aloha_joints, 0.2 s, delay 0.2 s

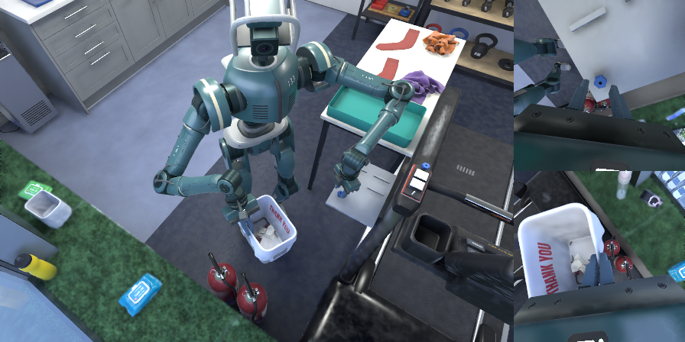R joints 21 48 -16 130 -135 99 35, 437 -271 1024, 47 4 -88, 8 -100 0, 5. L joints 87 38 -104 107 -97 75 152, 425 139 945, 0 -1 -100, 99 -13 0, 38. Torso joints 473. Base. Camera 807 -414 1990, -50 24 -83, 46 89 -2
[1.516, 0.667, -1.812, 1.860, -1.692, 1.312, 2.654, 0.34, 0.374, 0.830, -0.279, 2.265, -2.360, 1.732, 0.608, 0.04, 0.473, 0.000, 0.000, 0.000]

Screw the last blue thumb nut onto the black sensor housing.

[1.482, 0.666, -1.828, 1.846, -1.727, 1.283, 2.649, 0.34, 0.372, 0.831, -0.276, 2.266, -2.356, 1.731, 0.609, 0.04, 0.474, 0.000, 0.000, 0.000]
